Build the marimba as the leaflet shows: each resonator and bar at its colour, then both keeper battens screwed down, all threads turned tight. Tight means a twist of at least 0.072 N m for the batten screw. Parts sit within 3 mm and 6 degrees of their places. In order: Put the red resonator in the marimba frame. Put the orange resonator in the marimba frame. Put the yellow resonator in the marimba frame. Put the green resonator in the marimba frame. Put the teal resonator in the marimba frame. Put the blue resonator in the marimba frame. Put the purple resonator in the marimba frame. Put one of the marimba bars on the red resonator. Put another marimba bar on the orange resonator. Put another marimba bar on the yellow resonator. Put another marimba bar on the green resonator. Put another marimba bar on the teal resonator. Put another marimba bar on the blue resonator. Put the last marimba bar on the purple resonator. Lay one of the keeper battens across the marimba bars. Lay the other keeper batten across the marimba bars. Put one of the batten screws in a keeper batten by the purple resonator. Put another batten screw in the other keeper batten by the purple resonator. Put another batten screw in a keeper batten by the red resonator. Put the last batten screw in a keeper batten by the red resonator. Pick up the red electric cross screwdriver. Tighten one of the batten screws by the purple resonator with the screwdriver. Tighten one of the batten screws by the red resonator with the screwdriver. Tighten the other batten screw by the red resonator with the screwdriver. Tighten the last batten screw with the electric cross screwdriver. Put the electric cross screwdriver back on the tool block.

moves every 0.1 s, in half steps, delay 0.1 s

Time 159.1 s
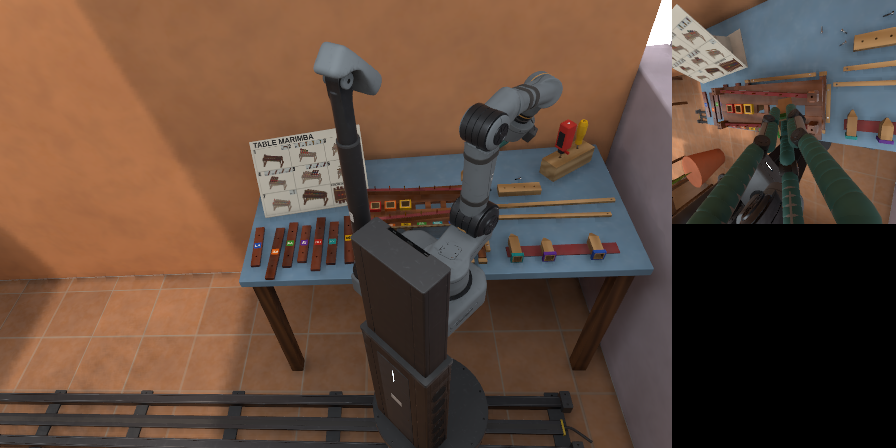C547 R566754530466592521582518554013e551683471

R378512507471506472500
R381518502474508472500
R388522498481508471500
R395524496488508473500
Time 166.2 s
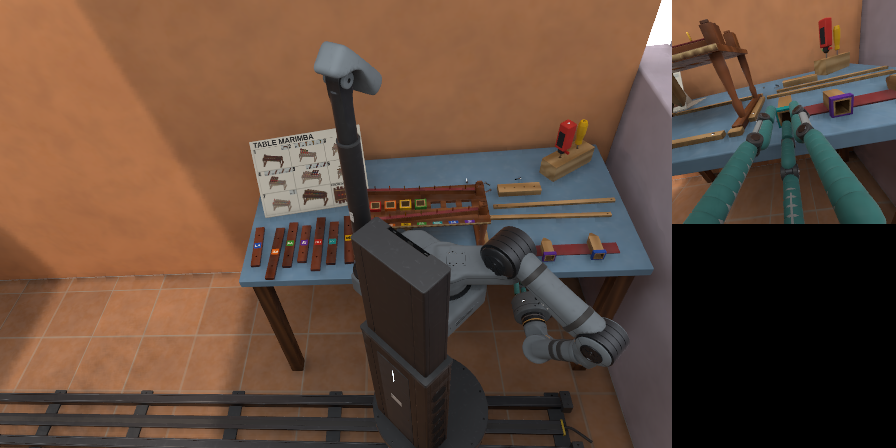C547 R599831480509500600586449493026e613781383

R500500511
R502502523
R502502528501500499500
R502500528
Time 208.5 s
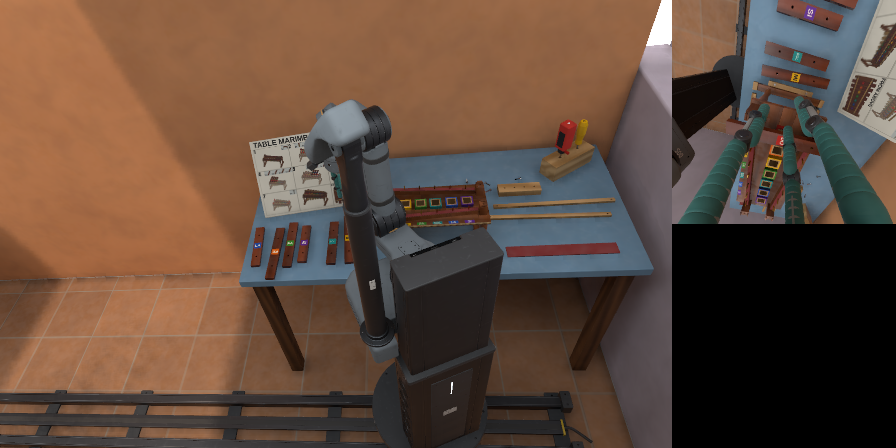C547 R461781526503600495412505547046e488683484

R391544468493418504500
R394556465494418505500
R395562464494418505500
R395566461494418505500
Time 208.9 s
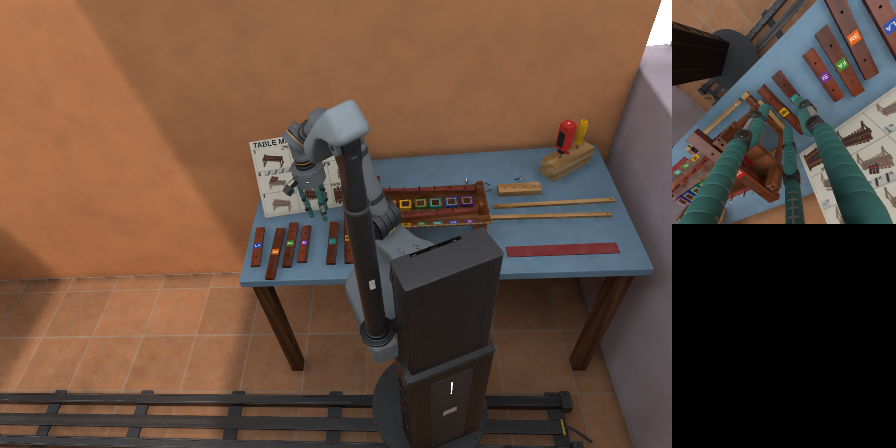C547 R438792519506600492401505487046e470687491

R397568460496420507500
R398568458498420507500
R400568457501420510500
R402570457501420510500
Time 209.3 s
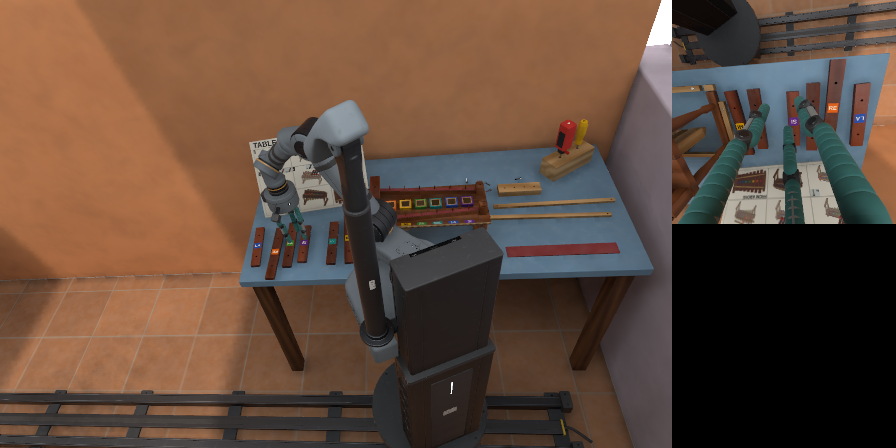C547 R415807511507600494426501432046e450696492

R409566462502424511500
R416560463502432511500
R428552466502442511500
R439548472503450509500
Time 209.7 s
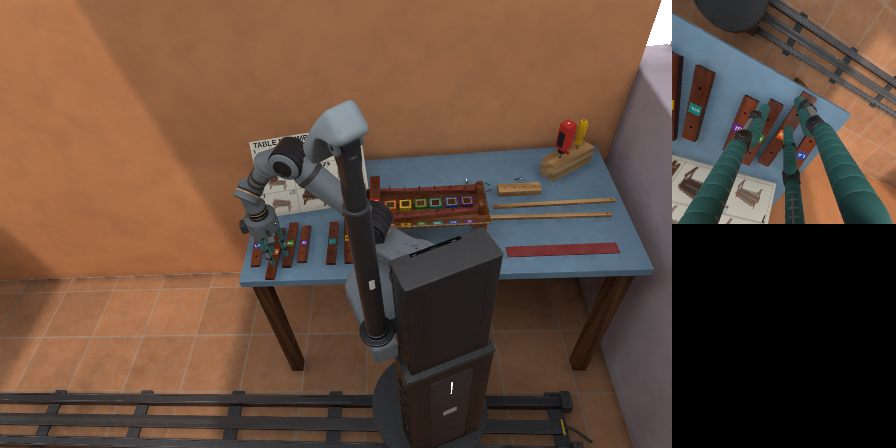C547 R397820503504600498470500405046e435706488

R454546480503462509500
R469544488501474507500
R485538495
R494530500500496503500
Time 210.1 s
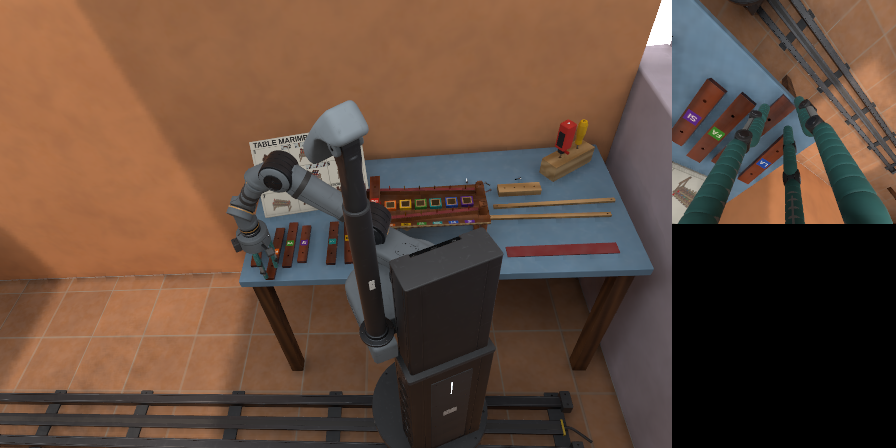C547 R390829499501600500490500400046e428713487

R499518501
R501506501
R503500500500502500500
R501498501
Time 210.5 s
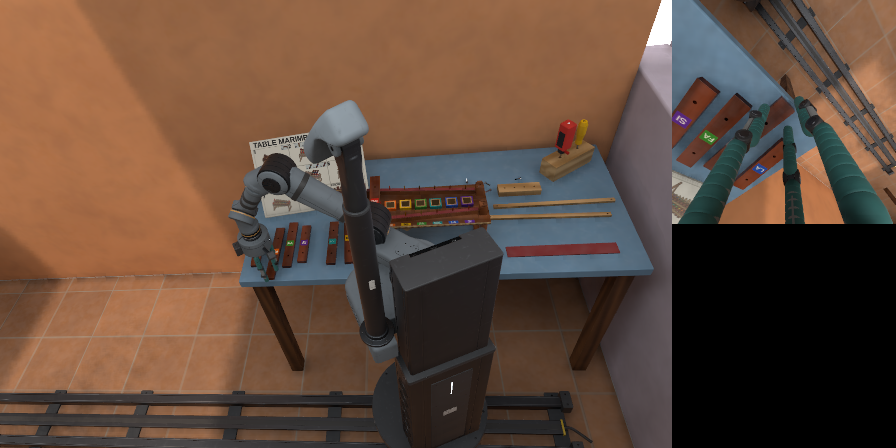C547 R390831499500600500491500400046e427714487

hold
hold
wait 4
R503506503
R504512504
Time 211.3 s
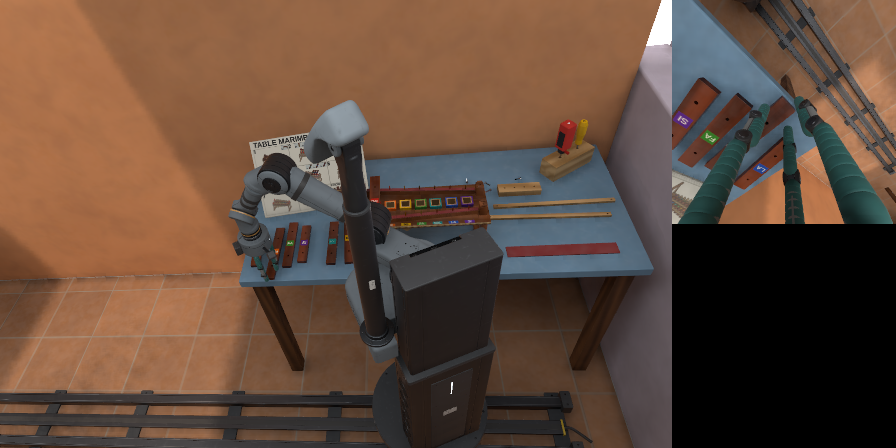C547 R390832500500600500490500400046e427714487

R503516506
R500516503
R500516500
R500514500
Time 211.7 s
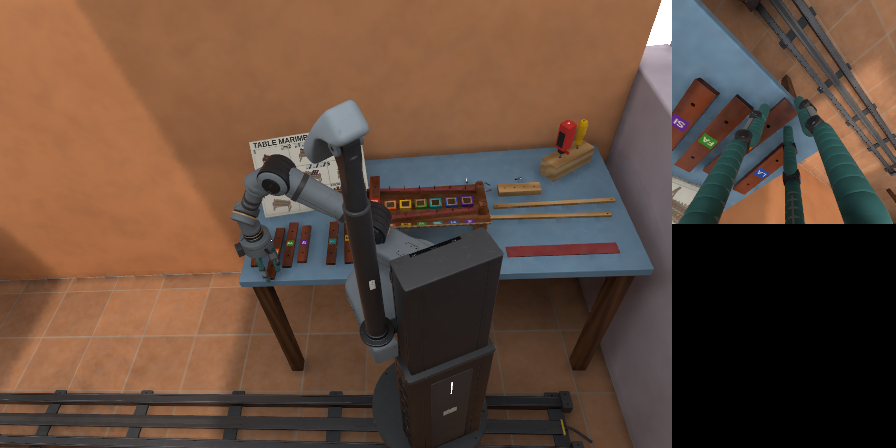C547 R390835500500600500490500400046e426716488

hold
R500502500
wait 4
R500500500500500500491
hold
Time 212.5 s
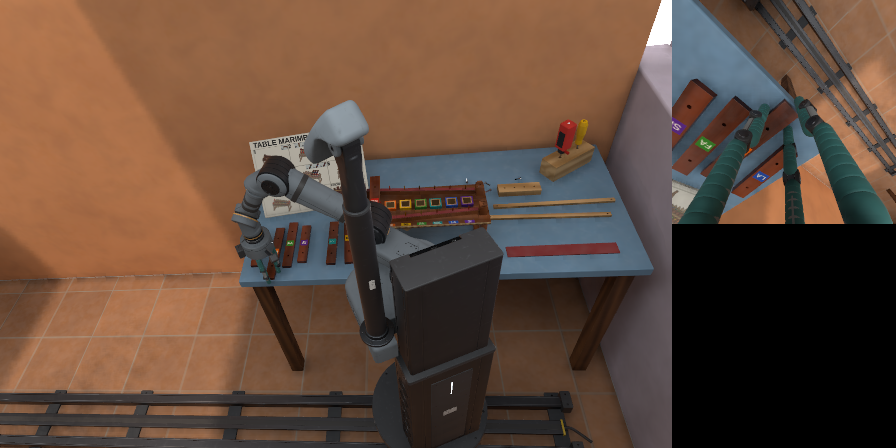C547 R390836500500600500490500400046e426717488

hold
hold
hold
hold
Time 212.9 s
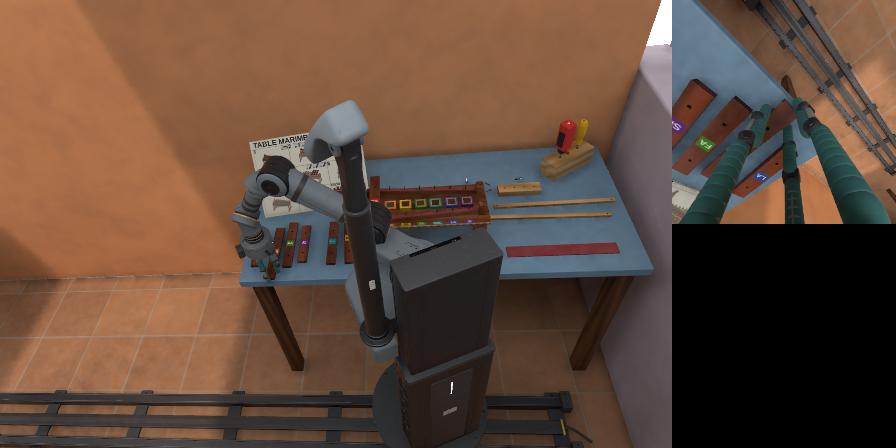C547 R390836500500600500490500400040e426717488

R500500500499500501506
hold
hold
R494500500
hold
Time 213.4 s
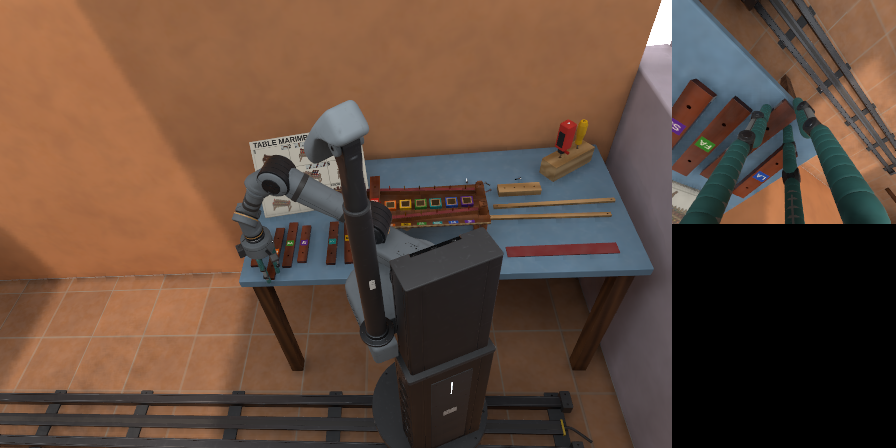C547 R390836500500600499490499400040e426717489

hold
R499500501500500500500
hold
hold
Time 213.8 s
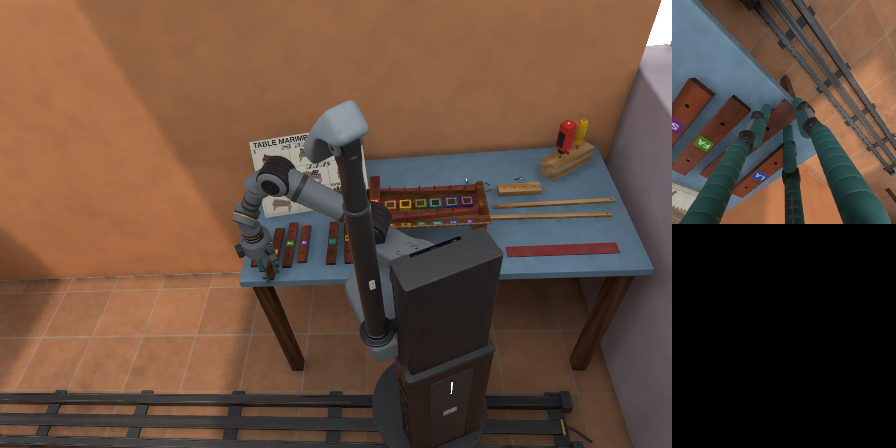C547 R390836501500600499490499400040e425717489

R500500500500500500510
R500500500500500500505
hold
hold
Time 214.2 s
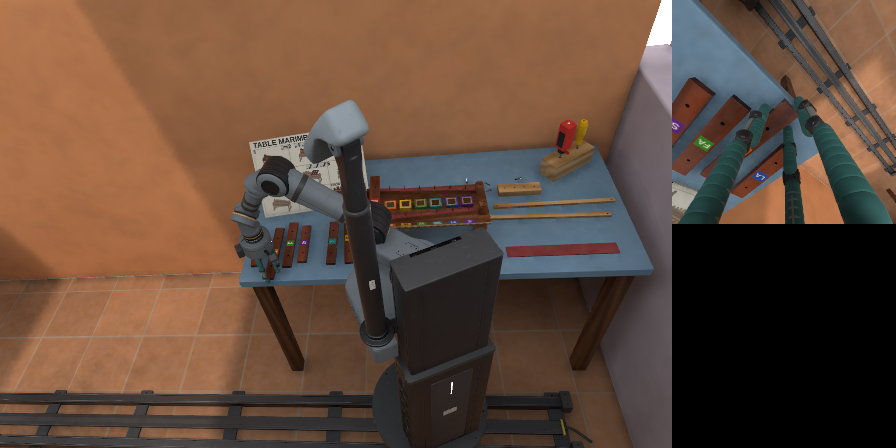C547 R390836501500600499490499400048e425717489

hold
R500488500
R500474500
R500476500
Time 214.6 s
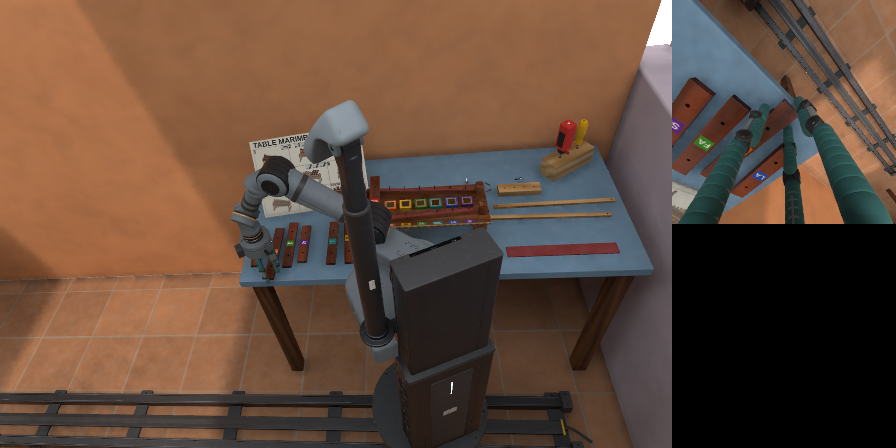C547 R389834501500600499490499400045e427716488

hold
hold
hold
hold
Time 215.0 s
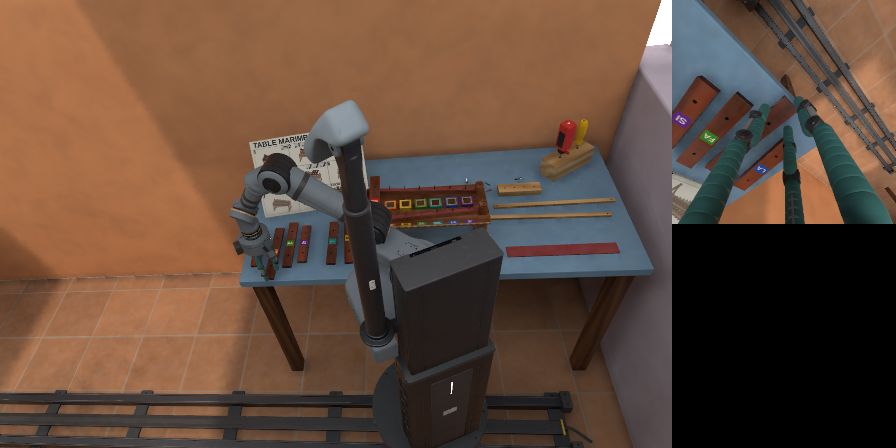C547 R389832501500600499490499400045e427715488

hold
hold
R499500499
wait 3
R501490510500492500509
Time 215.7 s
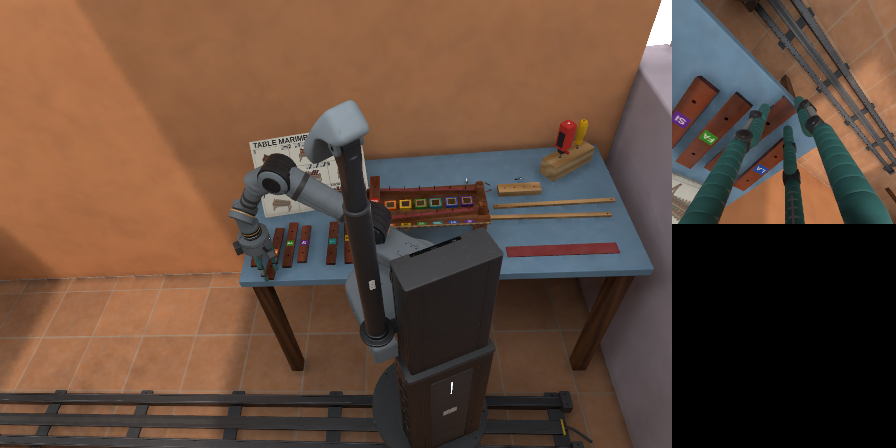C547 R389832500500600499490499400045e427715488

R502480523499482499500
R505478547499470499500
R510480567500460500500
R513484581501454501500
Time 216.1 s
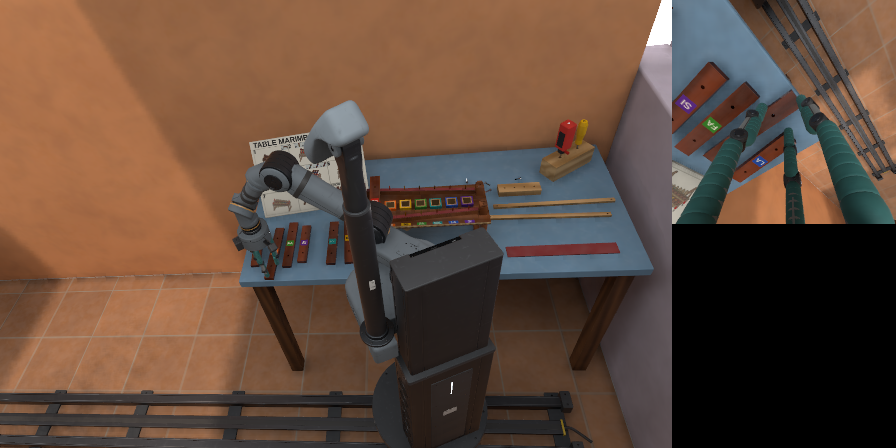C547 R390828507501600499507499400054e430714493

R511488582501452501500
R510500570500460500500
R508512550500472500500
R505524526501486501500
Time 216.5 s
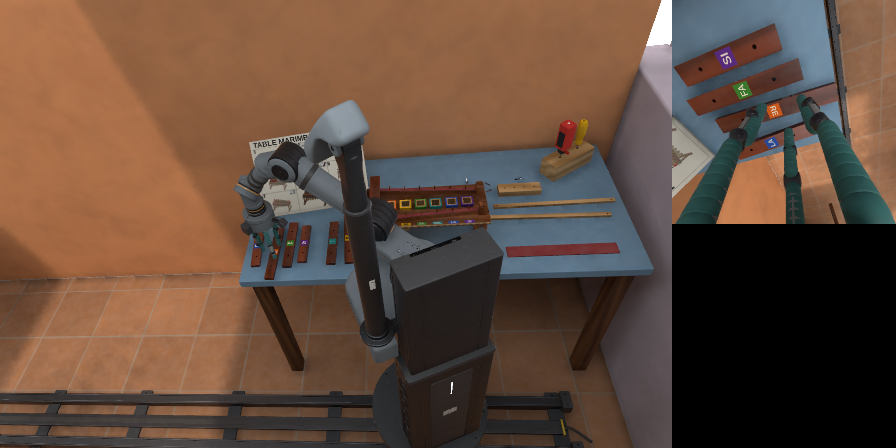C547 R393827523500600499538499407054e434717502

R501526507
R499518499
hold
hold
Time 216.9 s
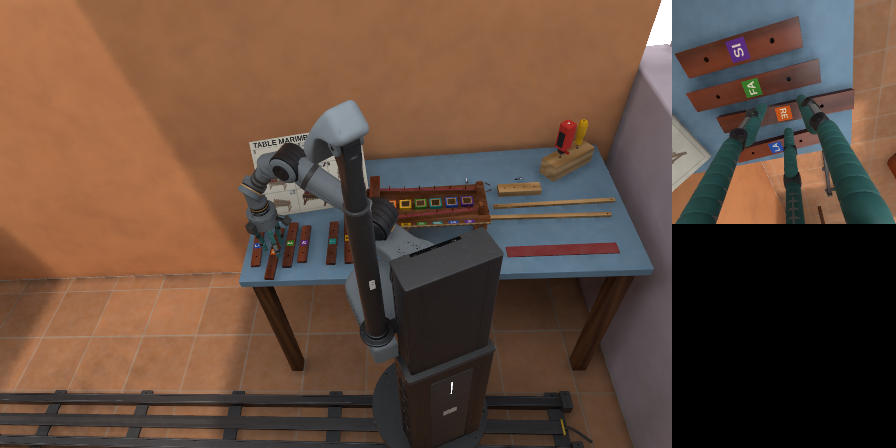C547 R394831525500600500541500409054e433719503

hold
hold
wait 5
R503506503
R506512503
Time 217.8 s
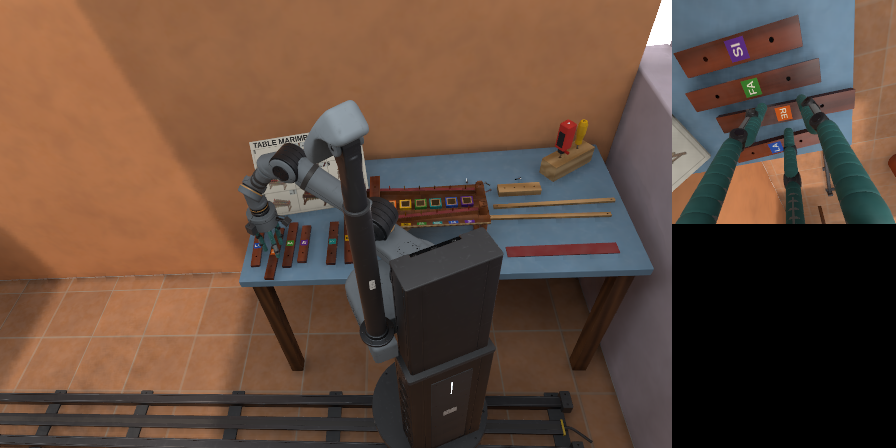C547 R394832525500600500541500409054e433720503

R506516503
R503516500
R500516500
R500514500
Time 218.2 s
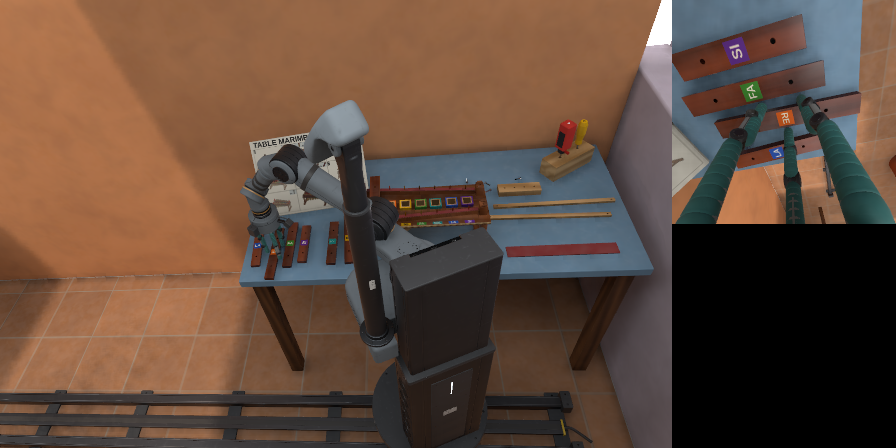C547 R395835526500600500541500409054e432721504

R500508500
hold
hold
R500500500500500500460
R500500500499500499460
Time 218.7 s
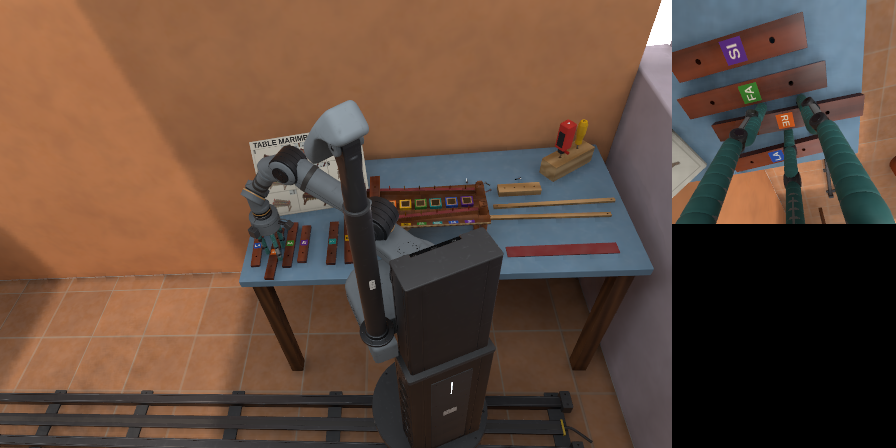C547 R395836526500600500541500409054e432722504

R500500500500500500460
R500500500500500500490
R500500500500500500490
R500500500500500500490
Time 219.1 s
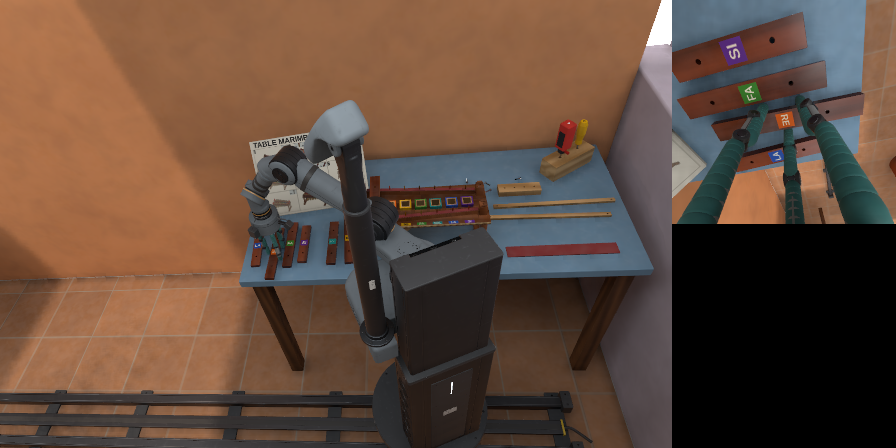C547 R395836526500600500541500409049e432722505

R500500500
hold
R500496500
R501480501
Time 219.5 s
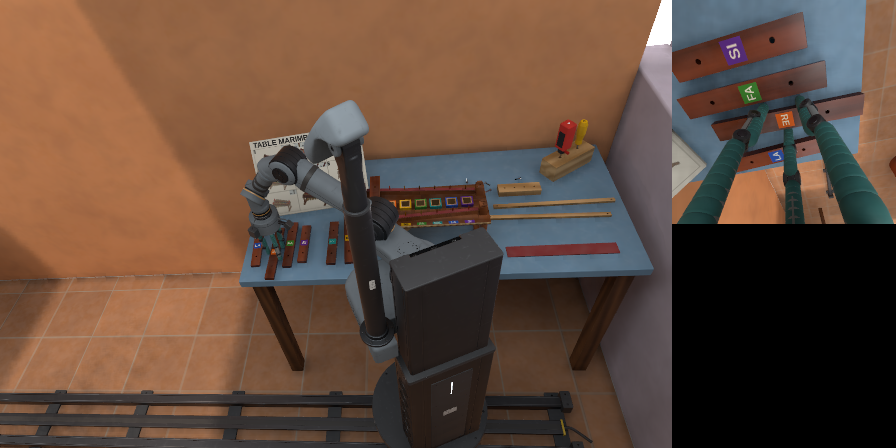C547 R395836526500600500541500409049e432722504

R507460502500506497500
R524442505500524494500
R544432509502544493500
R563420512502562490500
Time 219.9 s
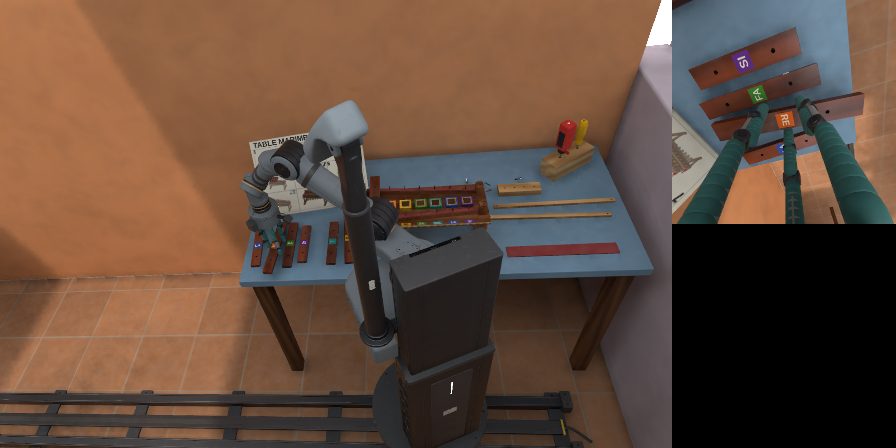C547 R399825527503600500525500403049e437714503

R579408514500574489500
R589400513502582487500
R593398512505586487500
R593402509507586488500
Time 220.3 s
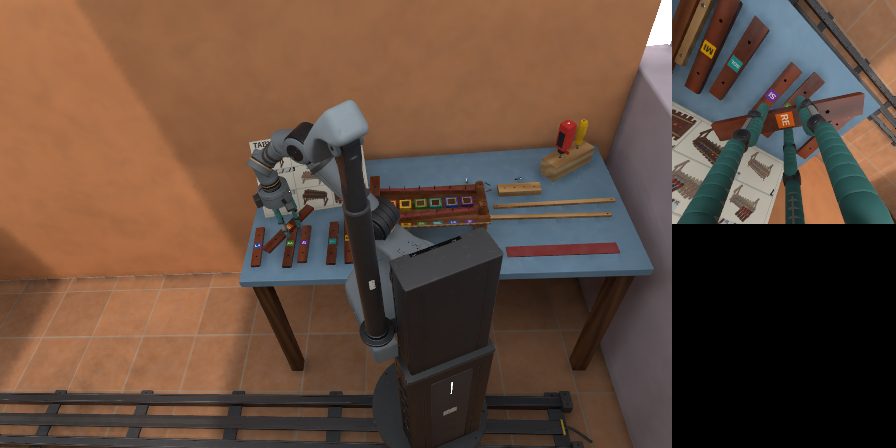C547 R418804529509600499466502406049e451699501

R593408509507586488500
R599416509507588490500
R602426509507588493500
R606440508507588496500
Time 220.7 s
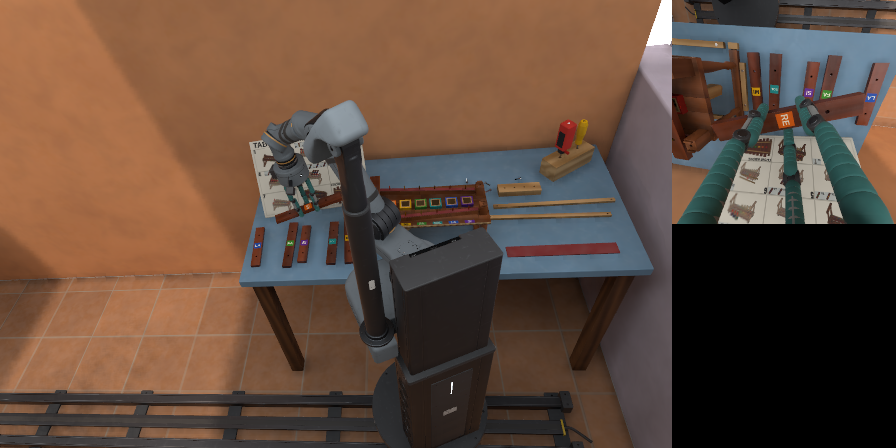C547 R438786530513599497417509446049e468689495

R609454505504588499500
R610470504503588500500
R609480502503586503500
R609488502504586504500
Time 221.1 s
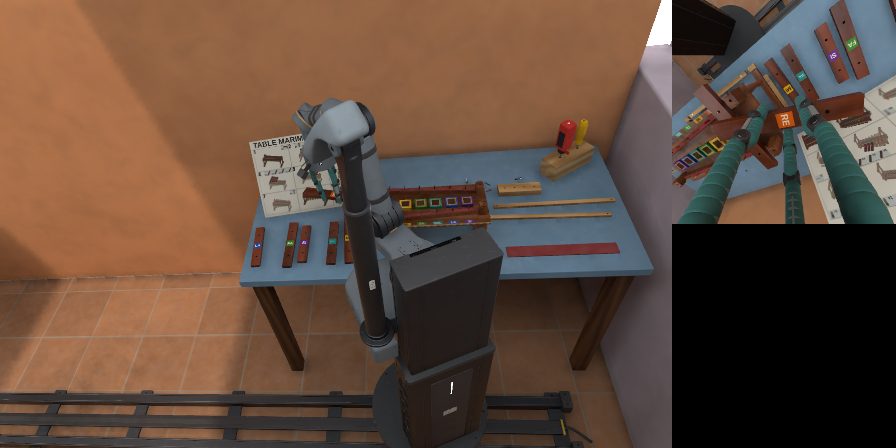C547 R462778530508600494401508508049e486684489

R609494502506586503500
R608498501506584503500
R602500501506580503500
R591500500506572500500
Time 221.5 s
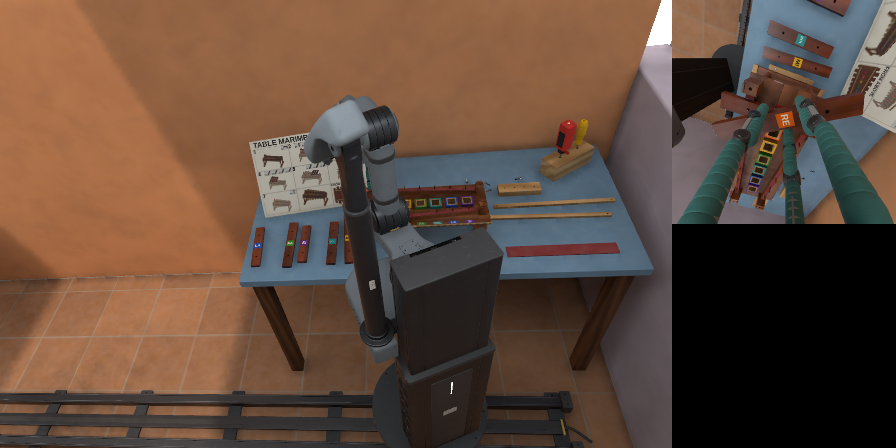C547 R485778530500600496424503565049e498683479

R577502497507562499500
R560512496506548497500
R543520496503534497500
R521528499501518499500
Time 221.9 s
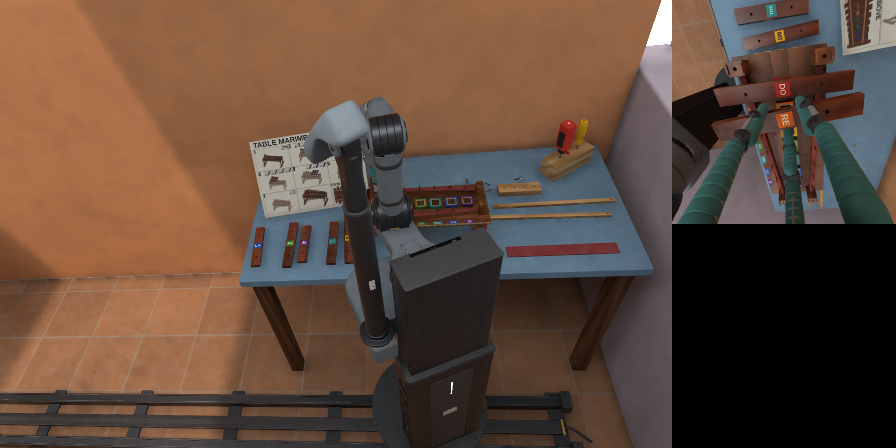C547 R498780528499600500454500589049e501683474

R507530502
R500518500
hold
hold
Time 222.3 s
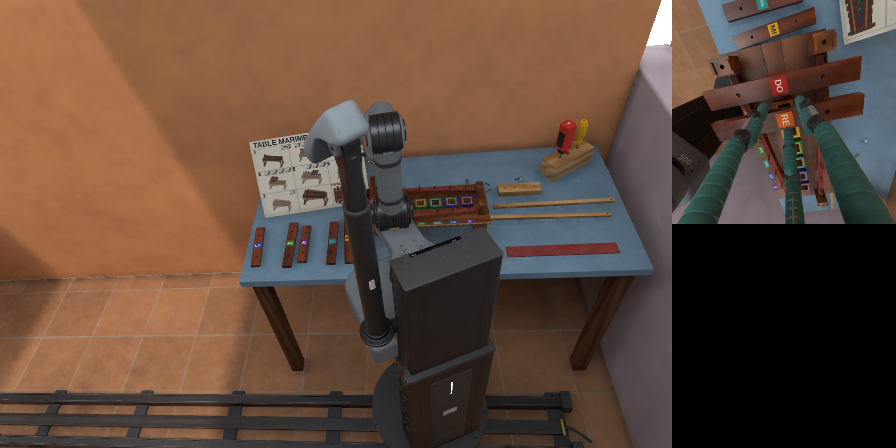C547 R499784528499600500456499590049e501683476

hold
R500500500
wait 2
R503508500500502500500
R504516502
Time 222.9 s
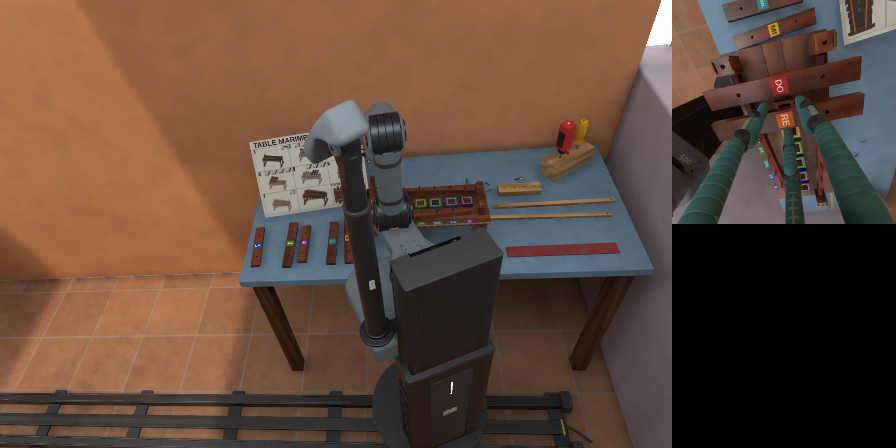C547 R499784528499600501456499590049e501683476

R503520500
R500522500501500499500
R500520500
R500514500
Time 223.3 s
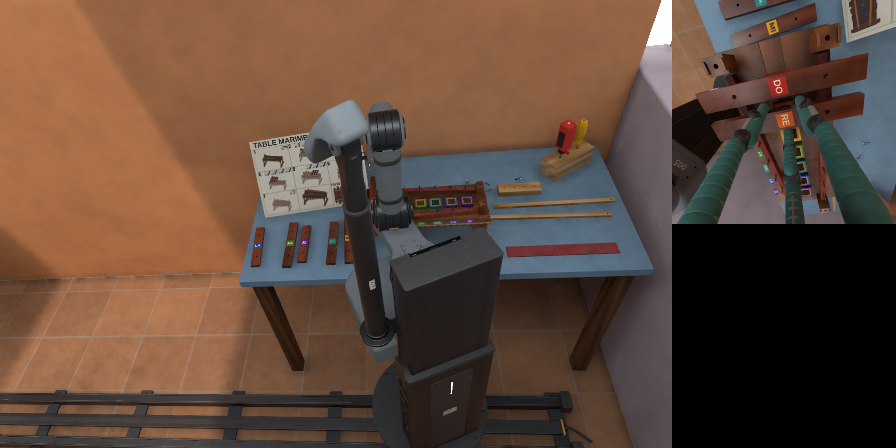C547 R499789528500600501457499590049e500683479

R499506499
R499502499
hold
hold
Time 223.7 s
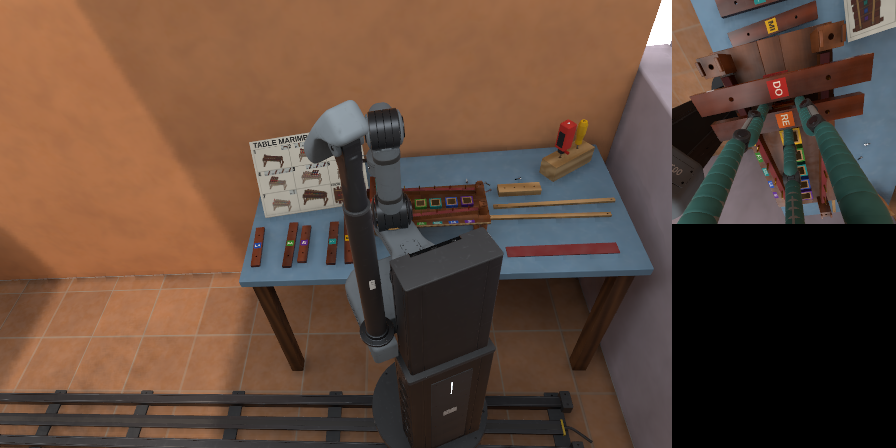C547 R499790528500600501457499590049e500683480

R500502500500500500510
R500502500500500500505
hold
hold
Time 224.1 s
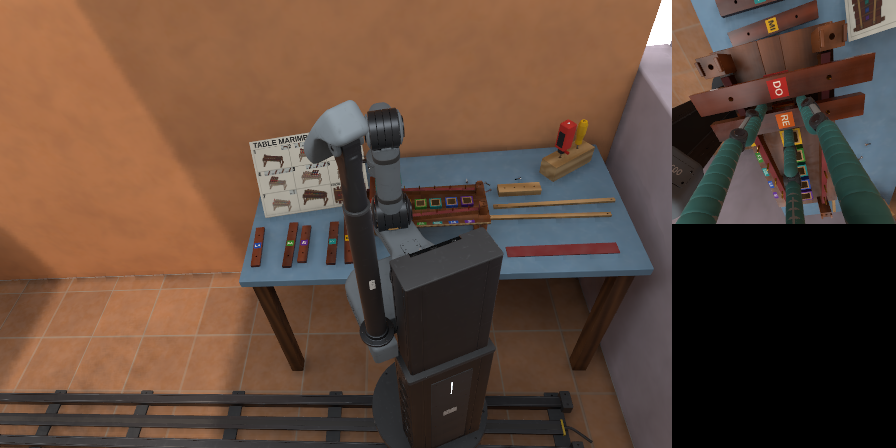C547 R499790528500600501457500590054e500683480

R499488501
R497470503
R472462505
R426468512501498504500
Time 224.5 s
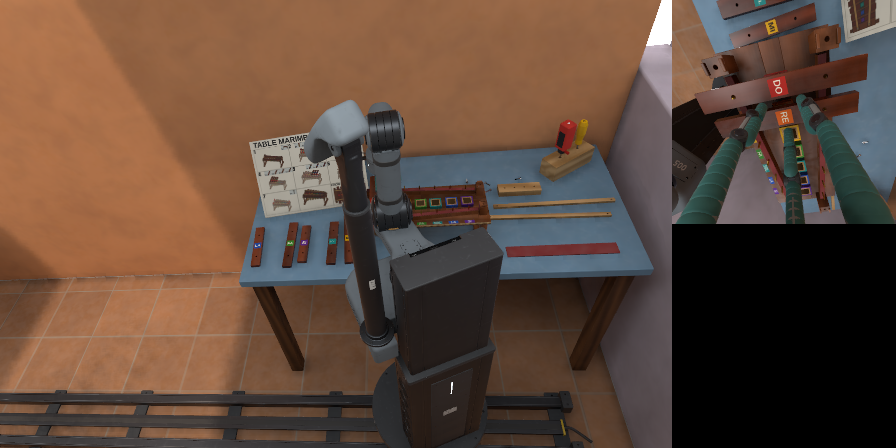C547 R497785529500600501457499590054e499683477

R389476519503496506500
R375478521507496507500
R373486520508496509500
R373502520507496510500
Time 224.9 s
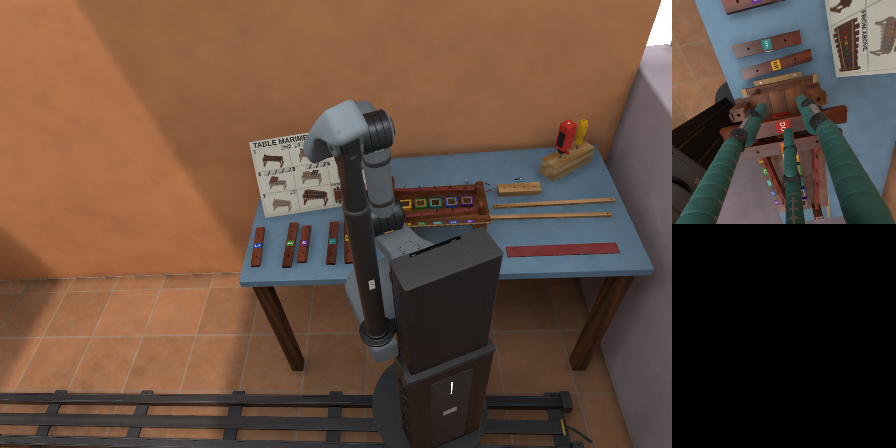C547 R472781534496600505454494589054e491683479

R390540518505496509500
R422584513501496504500
R452614507
R474626505501498499500
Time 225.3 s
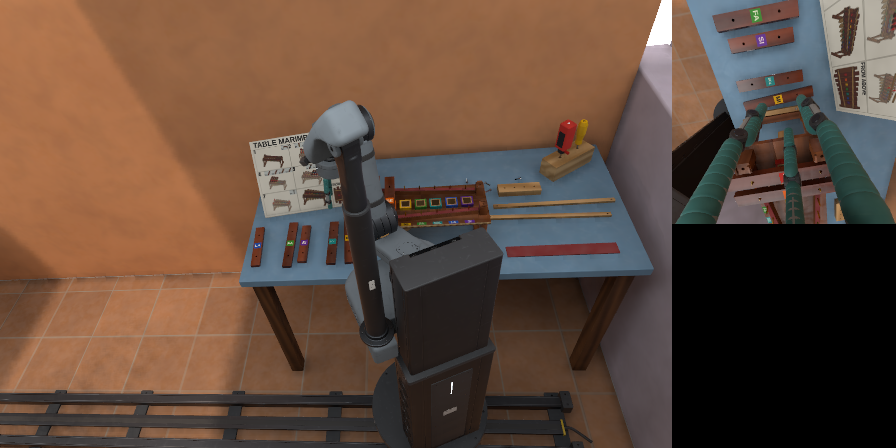C547 R454796537494600505452493587054e479686492

R494626503502498496500
R513618502499498496500
R528600501496498496500
R535578500495500494500
